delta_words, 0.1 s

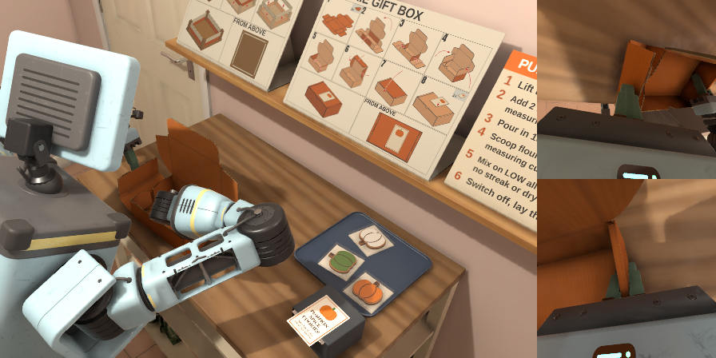R -157 930 919, 39 81 44, 74 0 -67, 9. L -389 852 1103, 26 94 -22, 71 -34 -62, 0. Base. Camera 1815, 0 63 78, 100 0 0

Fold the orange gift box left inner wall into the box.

R right 3 down 10 away 1 tipaway 1 tipright 1 close 1 L right 23 up 11 near 18 tipaway 2 open 15 B500500500
